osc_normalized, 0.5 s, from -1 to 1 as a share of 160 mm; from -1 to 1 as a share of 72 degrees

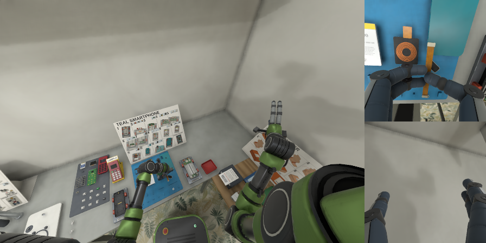R 500 -538 1274, 87 -46 20, -3 34 94, 126, tips 0 -75 146, 12 74 147, -12 74 147. L 439 64 801, 2 -9 -100, 29 -95 9, 0, tips 0 7 128, 12 -6 130, -12 -6 130. Base. Camera 111 -11 1707, 67 -9 -73, -13 -99 0

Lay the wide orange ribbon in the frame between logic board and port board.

[0.001, -0.002, -0.001, 0.000, 0.000, 0.000, -1.00, 0.000, 0.000, 0.000, 0.000, 0.000, 0.000, 0.000, 0.000, 0.000, 0.095, -0.762, -0.005, 0.008, 0.004, -0.001, 1.00, 0.000, 0.000, 0.000, 0.000, 0.000, 0.000, 0.000, 0.000, 0.000, 0.000, 0.000, 0.000]
